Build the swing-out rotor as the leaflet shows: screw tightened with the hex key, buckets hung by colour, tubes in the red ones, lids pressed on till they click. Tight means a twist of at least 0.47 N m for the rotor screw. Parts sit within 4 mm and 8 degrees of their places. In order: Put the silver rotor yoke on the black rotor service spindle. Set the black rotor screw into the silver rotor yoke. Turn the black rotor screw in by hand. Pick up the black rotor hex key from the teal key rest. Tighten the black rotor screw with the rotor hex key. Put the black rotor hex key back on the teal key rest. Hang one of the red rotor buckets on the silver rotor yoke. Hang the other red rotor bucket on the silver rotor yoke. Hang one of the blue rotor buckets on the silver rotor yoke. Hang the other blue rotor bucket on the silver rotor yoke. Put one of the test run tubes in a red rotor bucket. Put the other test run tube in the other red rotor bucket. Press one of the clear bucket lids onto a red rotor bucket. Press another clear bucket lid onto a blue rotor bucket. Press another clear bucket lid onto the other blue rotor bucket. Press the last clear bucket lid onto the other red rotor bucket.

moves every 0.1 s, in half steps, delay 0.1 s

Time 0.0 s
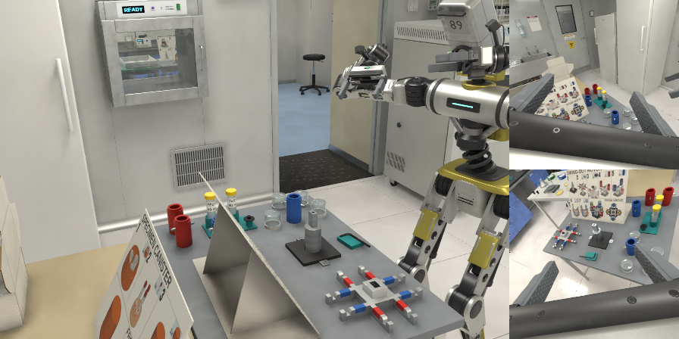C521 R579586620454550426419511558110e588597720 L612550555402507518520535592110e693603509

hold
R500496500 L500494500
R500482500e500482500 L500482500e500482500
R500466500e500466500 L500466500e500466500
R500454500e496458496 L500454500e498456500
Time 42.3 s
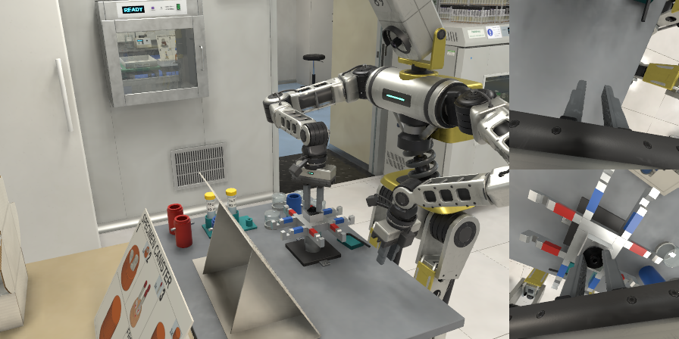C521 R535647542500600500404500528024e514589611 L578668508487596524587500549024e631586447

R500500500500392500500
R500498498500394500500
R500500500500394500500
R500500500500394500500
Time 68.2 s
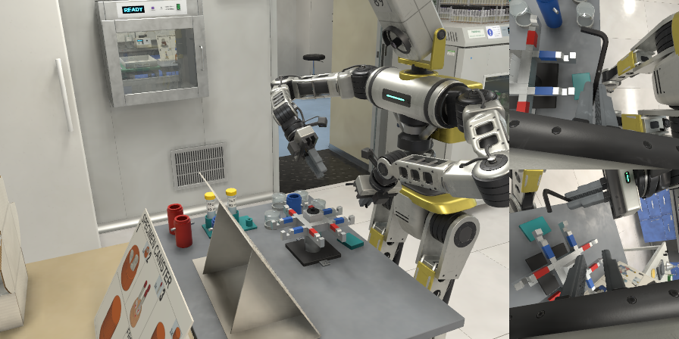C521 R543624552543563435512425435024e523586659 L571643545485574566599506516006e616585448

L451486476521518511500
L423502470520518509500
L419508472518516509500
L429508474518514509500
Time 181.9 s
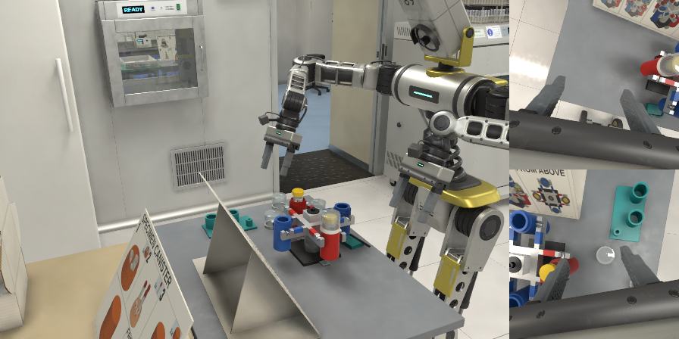C521 R507636581469591473435500576073e541571664 L582625489462591482456499590080e661577456

R491588512498508502500
R498594502498506502500
R500588500500506502500
R500572500e495526484
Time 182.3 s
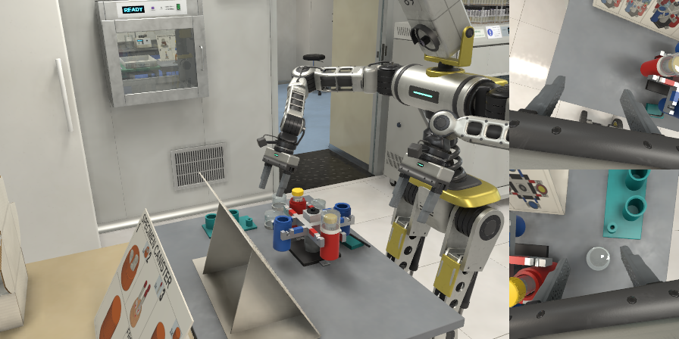C521 R506655582466591475439500579073e541580662 L582625489462591482456499590080e661577456

R500550500498502500500
R500528500
R500512500
hold
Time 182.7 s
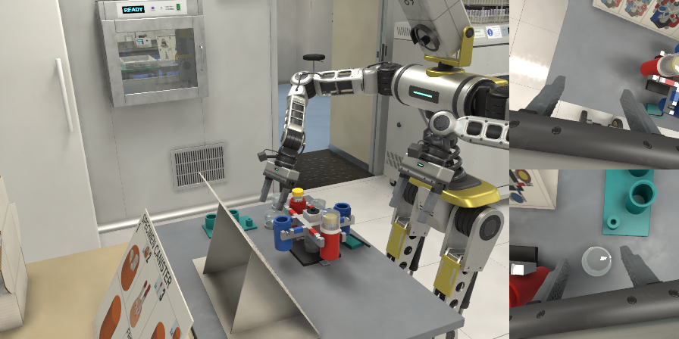C521 R506663582466590474440500580073e540583660 L582625489462591482456499590080e661577456

hold
hold
hold
hold
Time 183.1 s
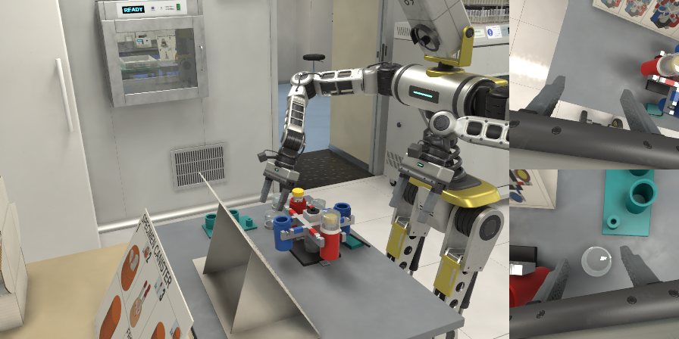C521 R506663582466590474440500580073e540583660 L582626489462591482456499590080e661577456

hold
hold
hold
hold
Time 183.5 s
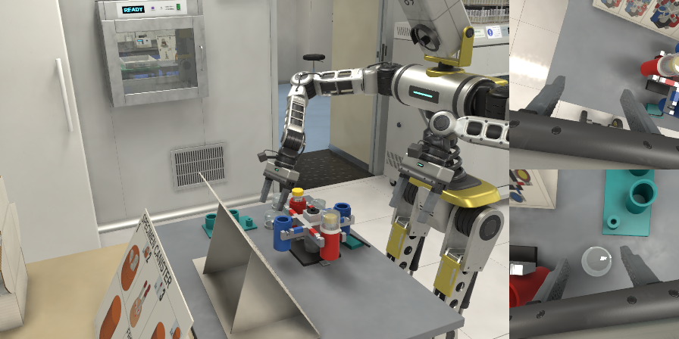C521 R506663582466590474440500580073e540583660 L582626489462591482456499590080e661577456

hold
hold
hold
hold
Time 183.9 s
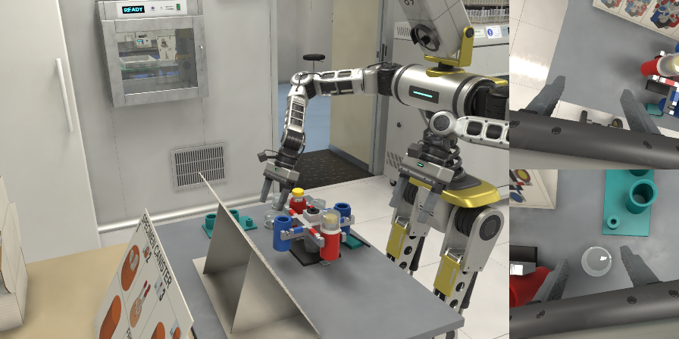C521 R506663582466590474440500580073e540583660 L582626489462591482456499590080e661577456

hold
hold
hold
hold
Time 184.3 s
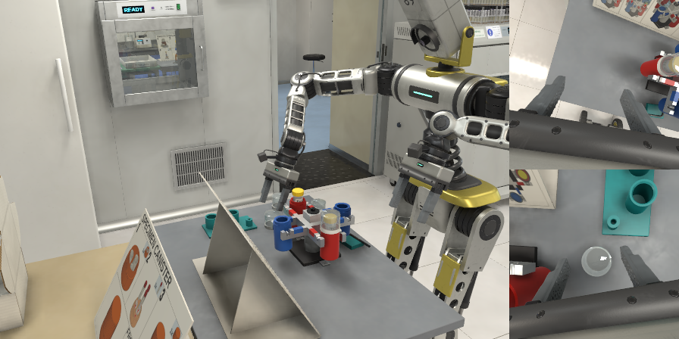C521 R506663582466590474440500580073e540583660 L582626489462591482456499590080e661577456

hold
hold
hold
hold
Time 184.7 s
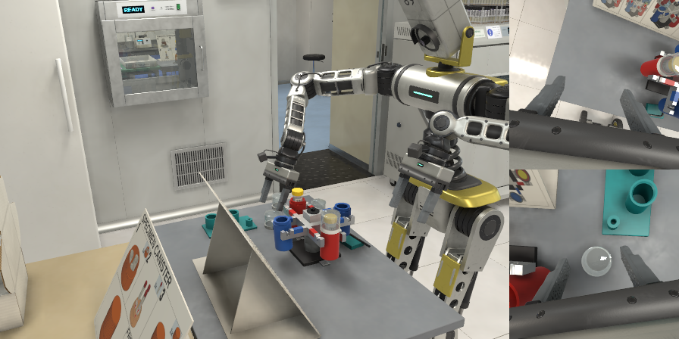C521 R506663582466590474440500580073e540583660 L582626489462591482456499590080e661577456

hold
hold
hold
hold
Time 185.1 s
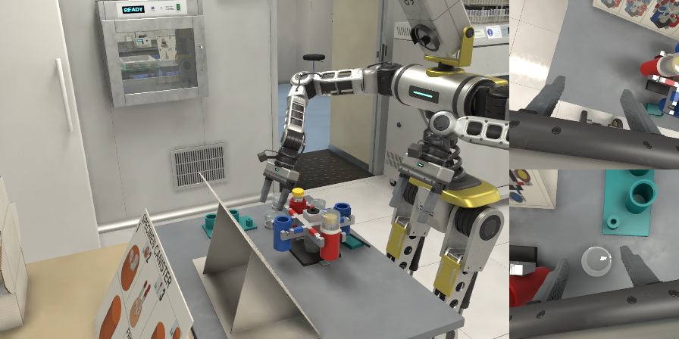C521 R506663582466590474440500580073e540583660 L582626489462591482456499590080e661577456

hold
hold
hold
hold
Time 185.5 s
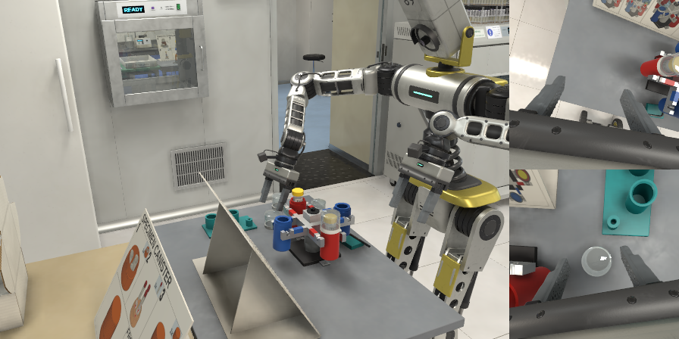C521 R506663582466590474440500580073e540583660 L582626489462591482456499590080e661577456

hold
hold
hold
hold
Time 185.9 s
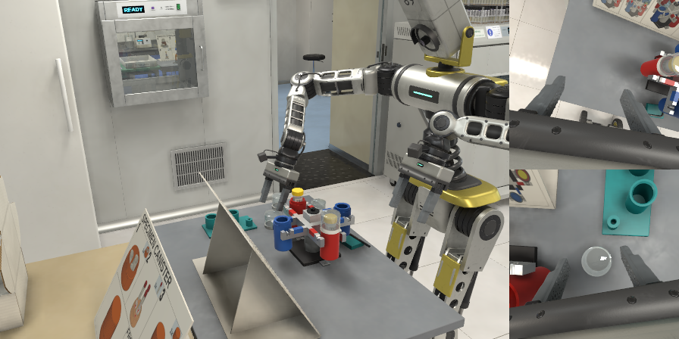C521 R506663582466590474440500580073e540583660 L582626489462591482456499590080e661577456

hold
hold
hold
hold
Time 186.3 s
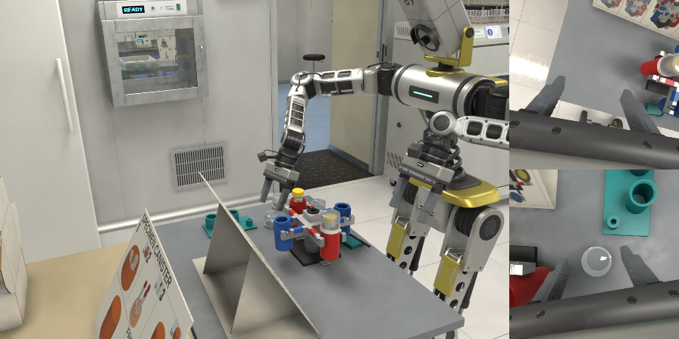C521 R506663582466590474440500580073e540583660 L582626489462591482456499590080e661577456

hold
hold
hold
hold
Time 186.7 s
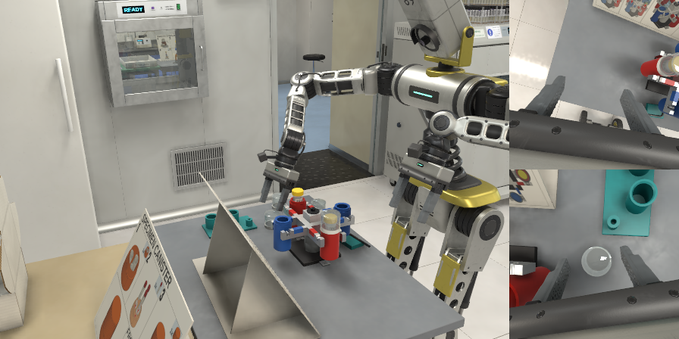C521 R506663582466590474440500580073e540583660 L582626489462591482456499590080e661577456

hold
hold
hold
hold
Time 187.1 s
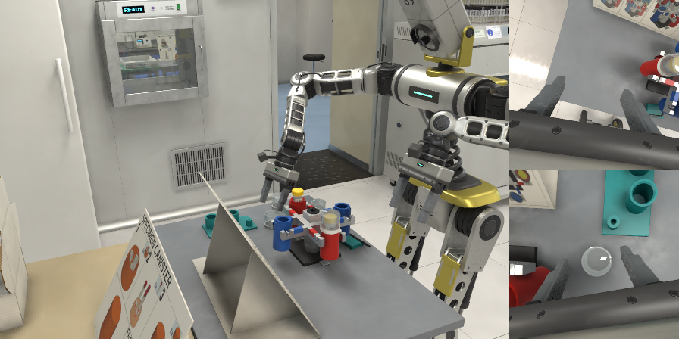C521 R506663582466590474440500580073e540583660 L582626489462591482456499590080e661577456

hold
R500502500
R500508500
R502520500502502500500
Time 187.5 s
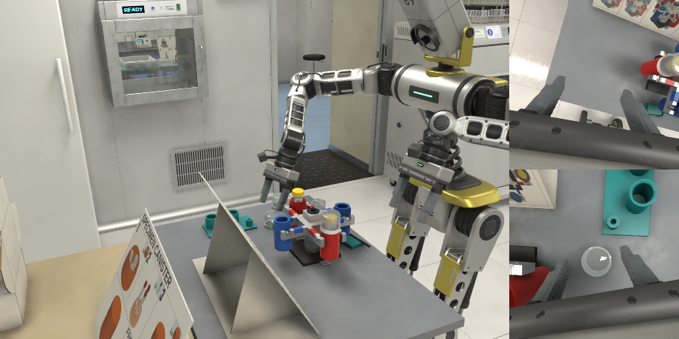C521 R506664582466590474440500580073e540584660 L582626489462591482456499590080e661577456

R502534500
R500544500
R500546502
R500540500
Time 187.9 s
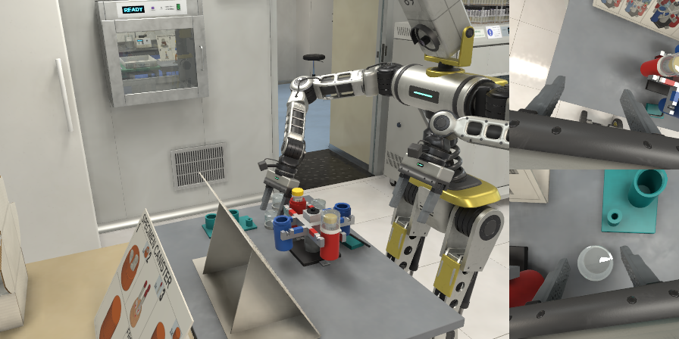C521 R506672582466591475441500580073e540588658 L582626489462591482456499590080e661577456

R500526500
R500514500
R502508500
R500502500
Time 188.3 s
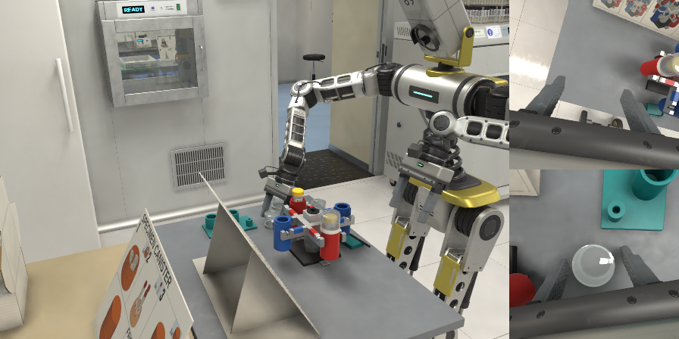C521 R507677582466591475441500580073e540591657 L582626489462591482456499590080e661577456

hold
R498498500500500500460
R500500500500500500460
R500500500500500500460
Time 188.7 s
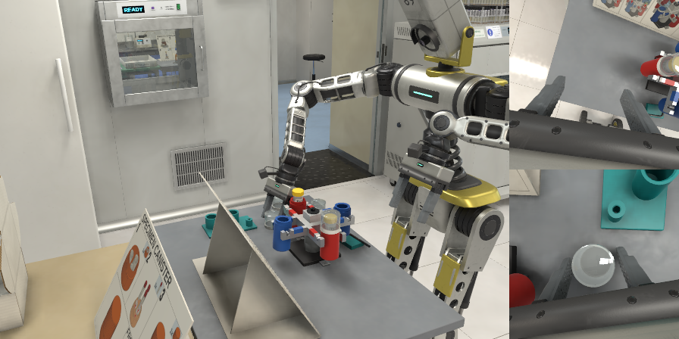C521 R506676582466591475441500580050e540591657 L582626489462591482456499590080e661577456

R500500500500500500490
R500500500500500500490
R500500500500500500490
hold
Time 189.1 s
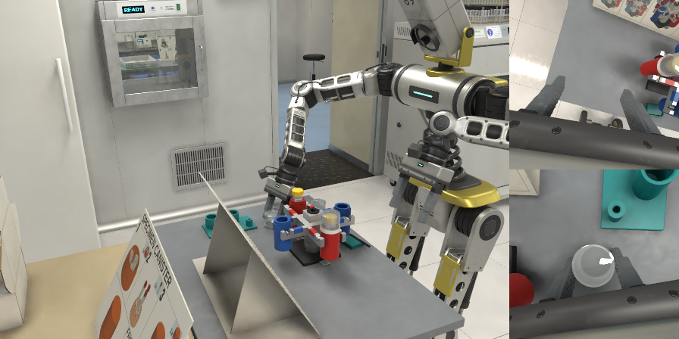C521 R507677582466591475441500580050e540591657 L582626489462591482456499590080e661577456

hold
hold
hold
hold
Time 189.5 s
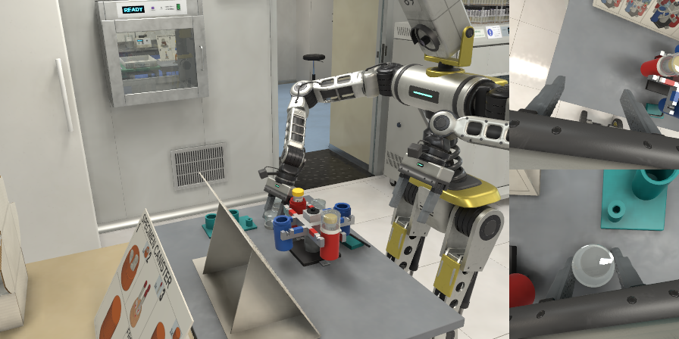C521 R507677582466591475441500580050e540591657 L582626489462591482456499590080e661577456

hold
hold
hold
hold
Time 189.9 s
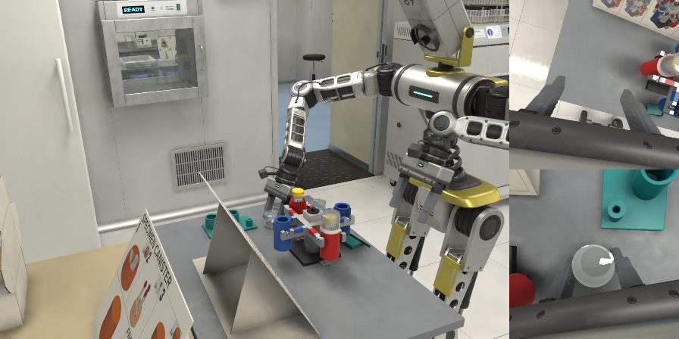C521 R507677582466591475441500580050e540591657 L582626489462591482456499590080e661577456

hold
hold
hold
hold
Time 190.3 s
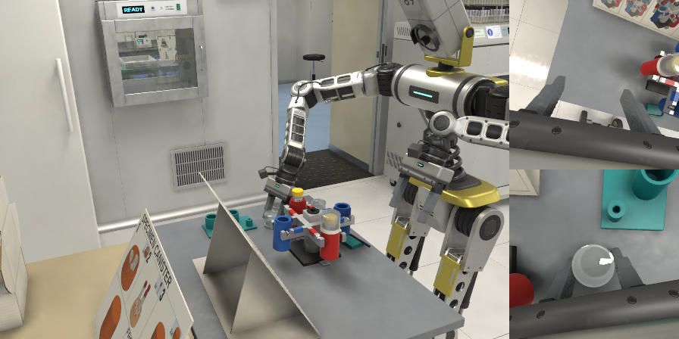C521 R507677582466591475441500580050e540591657 L582626489462591482456499590080e661577456

hold
hold
hold
hold
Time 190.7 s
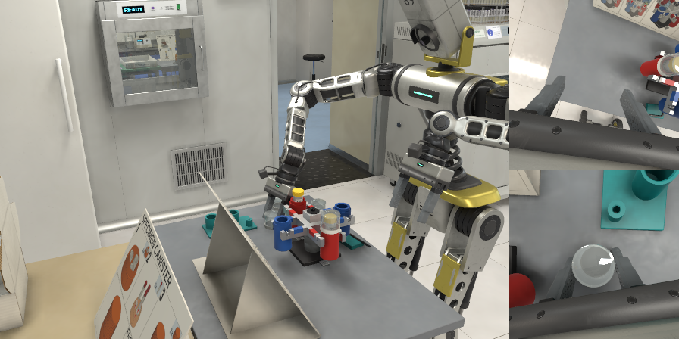C521 R507677582466591475441500580050e540591657 L582626489462591482456499590080e661577456

hold
hold
hold
R500492500
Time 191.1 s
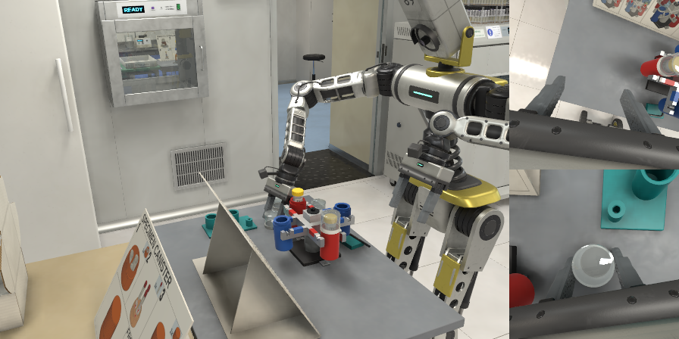C521 R507677582466591475441500580050e540591657 L582626489462591482456499590080e661577456

R500480500
R500456500e498470510
R500436500
R500416500
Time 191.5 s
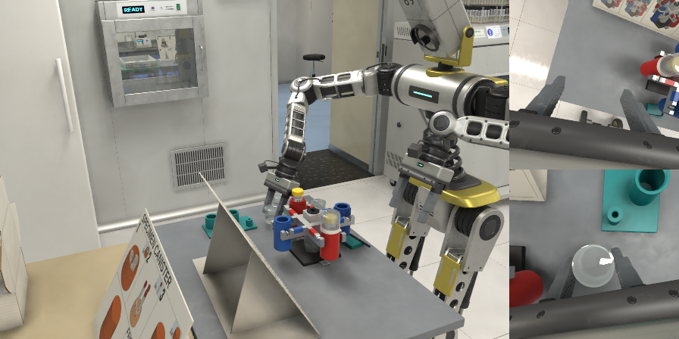C521 R506667582466591475441500580050e540585659 L582625489462591482456499590080e661577456

R500404500
R500402496
R503408488e500456506
R506428468e491466484
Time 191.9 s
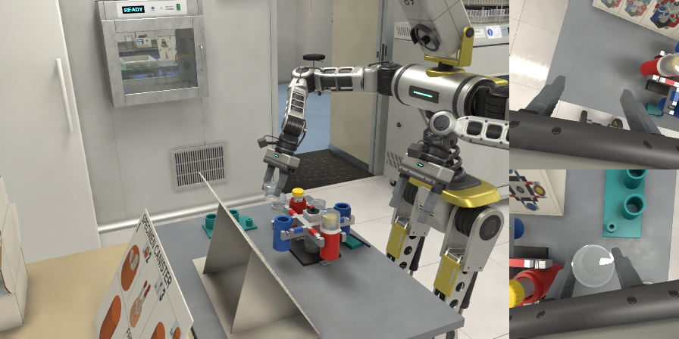C521 R507646581466591475441500580050e541576663 L582625489462591482456500590080e661576456

R507450444e484478459
R508474420e476488427
R511490404
R513500397
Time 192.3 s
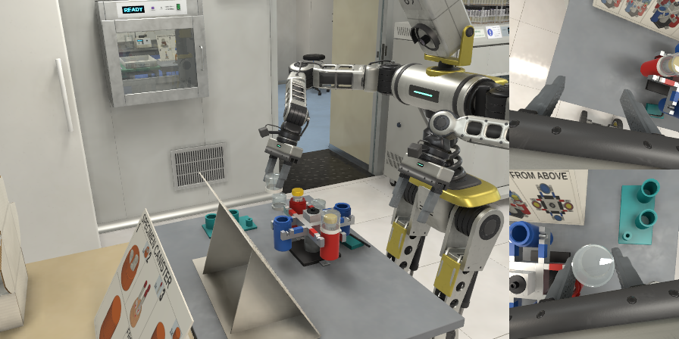C521 R508639565466591475441500580050e536573648 L582625489462591482456500590080e661576456

R513502397
R513500397
R513500403e503502404 Le498500500
R510506416
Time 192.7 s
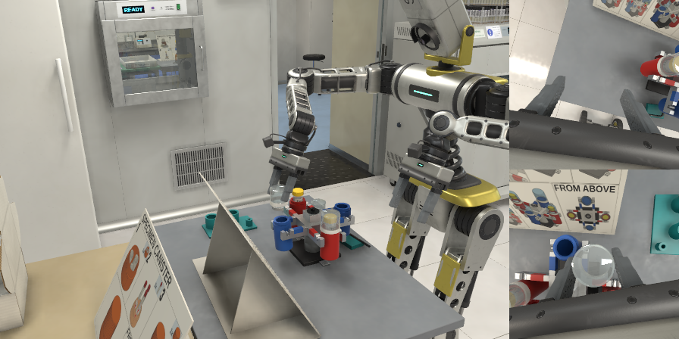C521 R511640542466591476441499580050e534575626 L582626489462591482456500590080e661576456

R507510436
R504512464
R501510484
R500506496
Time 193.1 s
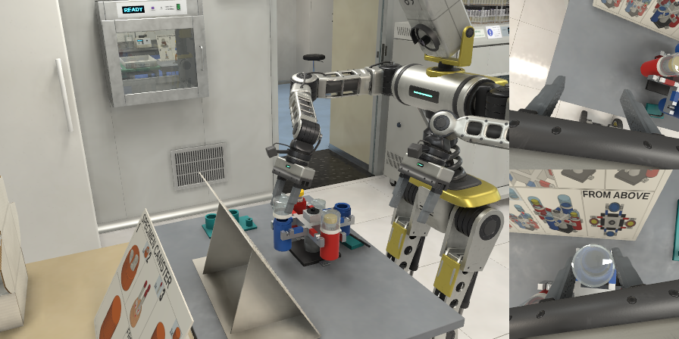C521 R512642533466591475441500580050e536577617 L582625489462591482456499590080e661576456

hold
hold
hold
hold
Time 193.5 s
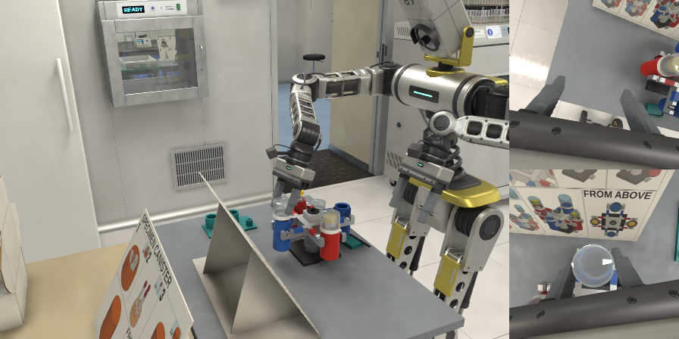C521 R512642533466591475441500580050e536577617 L582626489462591482456499590080e661576456

hold
hold
hold
hold
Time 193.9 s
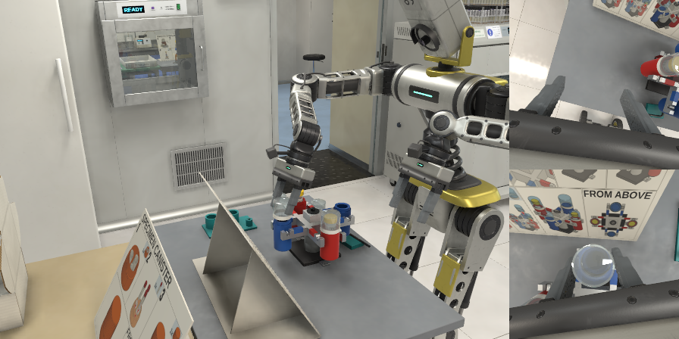C521 R512642533466591475441500580050e536577617 L582626489462591482456499590080e661576456

hold
hold
hold
hold
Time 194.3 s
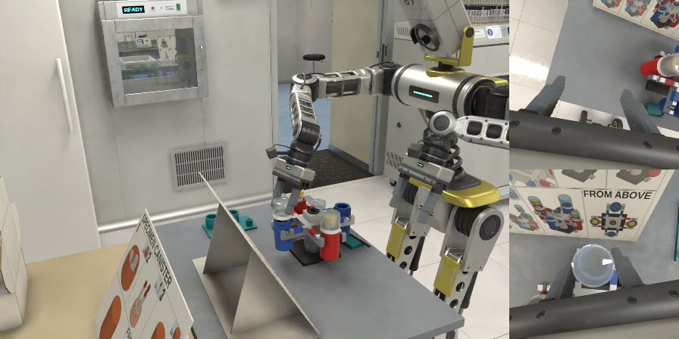C521 R512642533466591475441500580050e536577617 L582626489462591482456499590080e661576456

hold
hold
hold
hold
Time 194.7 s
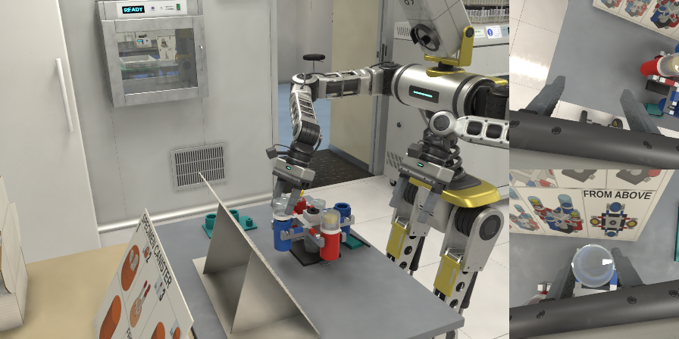C521 R512642533466591475441500580050e536577617 L582626489462591482456499590080e661576456

hold
hold
hold
hold
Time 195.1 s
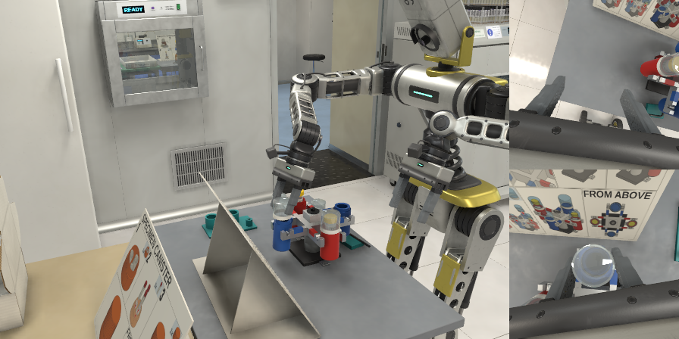C521 R512642533466591475441500580050e536577617 L582626489462591482456499590080e661576456

hold
hold
hold
hold
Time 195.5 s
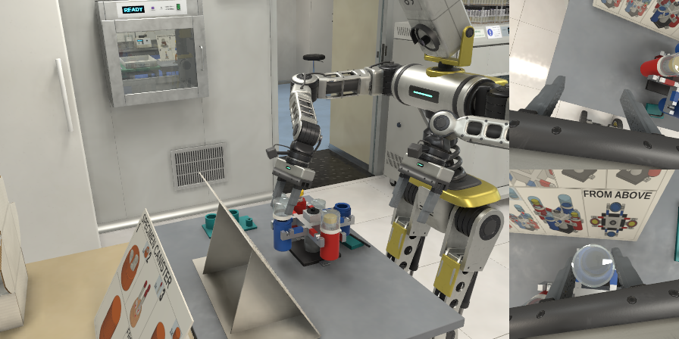C521 R512642533466591475441500580050e536577617 L582626489462591482456499590080e661576456

hold
hold
hold
hold
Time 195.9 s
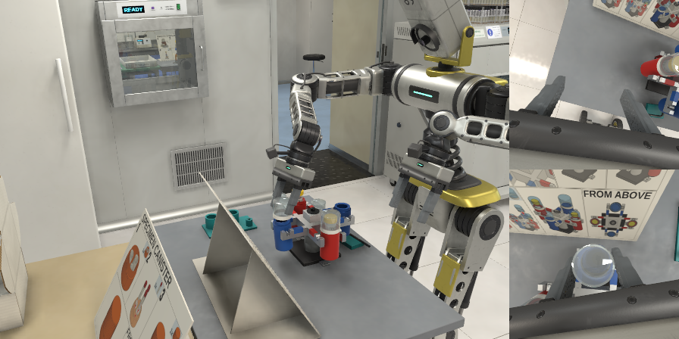C521 R512642533466591475441500580050e536577617 L582626489462591482456499590080e661576456

R500502500
R498506500
R498512500
R500518500
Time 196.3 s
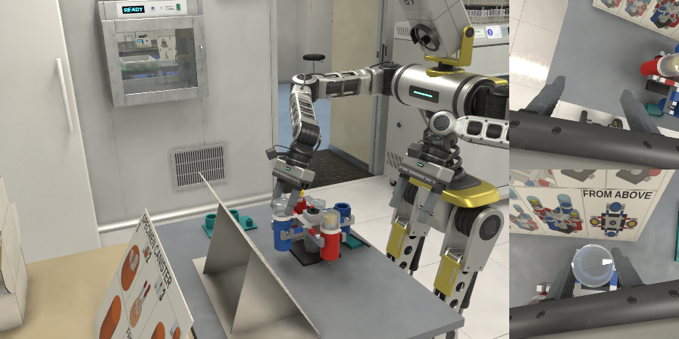C521 R512644533466591475441500580050e536578616 L582626489462591482456499590080e661576456

R500520500
R500522500
R502522502
R506522504
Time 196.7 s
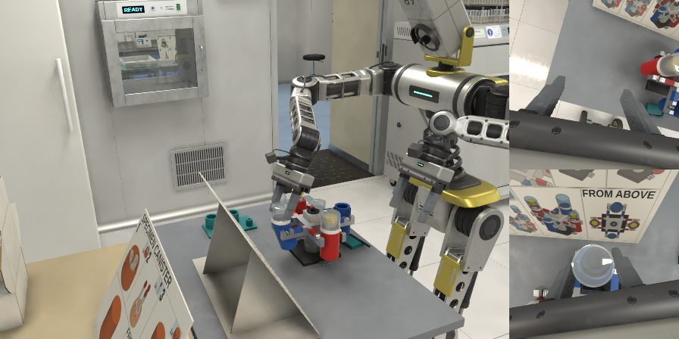C521 R511646532464590474441500581050e536579616 L582625489462591482456499590080e661576456

R506524504504498496500
hold
hold
hold
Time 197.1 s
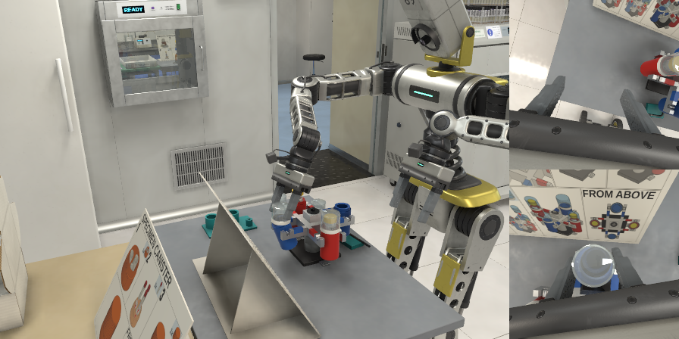C521 R511646532464590474440499580050e536579616 L583625489462591482456499590080e661576456

hold
R504520504
R504514502
R502508502
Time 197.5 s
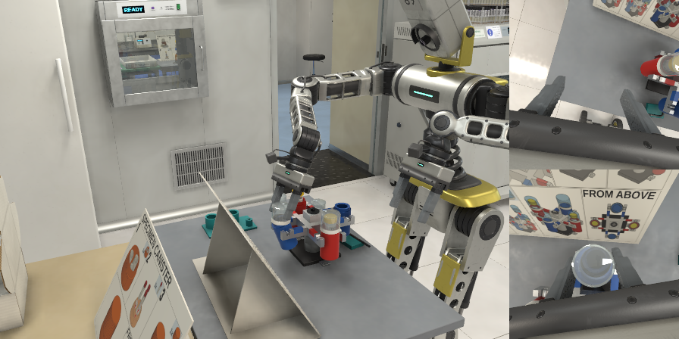C521 R511646532465590474440499580050e536579616 L582626489462591482456499590080e661576456

R500502502
R500498502
R500494502
hold
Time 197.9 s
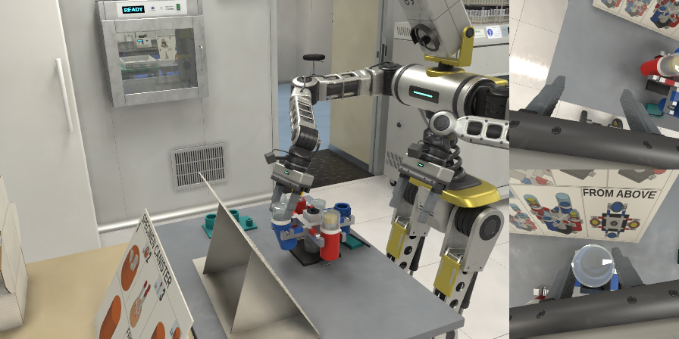C521 R511645532466591475440499580050e536579616 L582625489462591482456499590080e661576456

R500496500
R498496500
hold
hold
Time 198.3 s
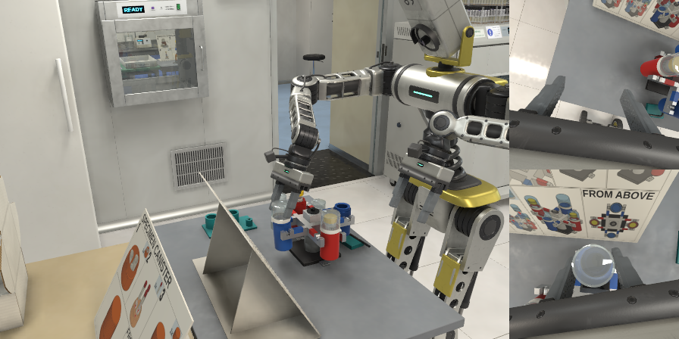C521 R511644532466591475440499580050e536578616 L582625489462591482456499590080e661576456

hold
hold
R502502500
hold
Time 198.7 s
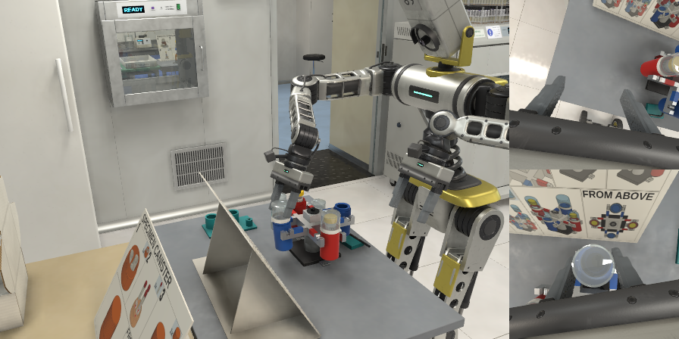C521 R511644532466591475440499580050e536578616 L582625489462591482456499590080e661576456

R504502500
R504504500
R504506500
R502510500
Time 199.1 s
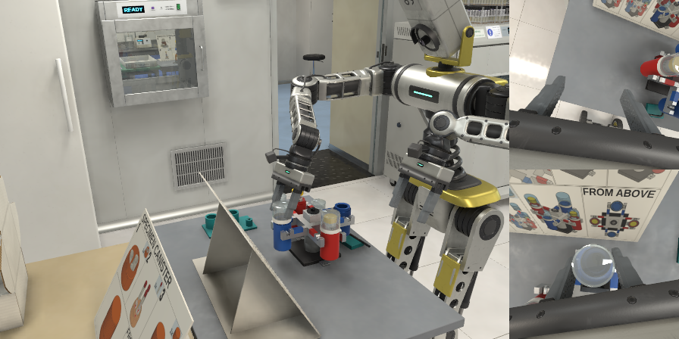C521 R512645532466591475440499580050e536579616 L582626489462591482456499590080e661576456

R500512500
R500514500
R500518502
R500520502
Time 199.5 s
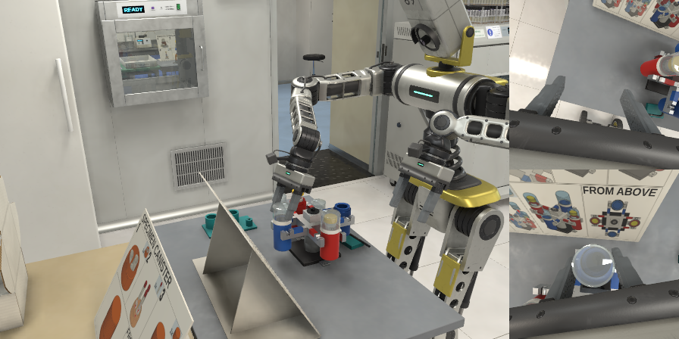C521 R512646532465590475440499580050e536579616 L583625490462591482456499590080e661576456

hold
hold
R500510500
R500504500502500498520
